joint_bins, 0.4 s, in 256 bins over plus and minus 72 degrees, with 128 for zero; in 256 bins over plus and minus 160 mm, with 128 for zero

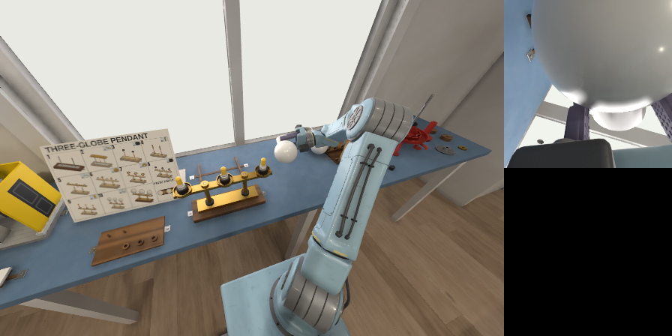R joints 50 40 17 95 -88 -106 -30, 539 -160 1044, 28 93 -24, -25 31 91, 50. Torso joints 486. Base. Camera 19 158 1478, 69 -23 -69, -32 -95 0

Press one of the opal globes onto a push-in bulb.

134 117 136 146 137 126 201 112 128 128 128 128
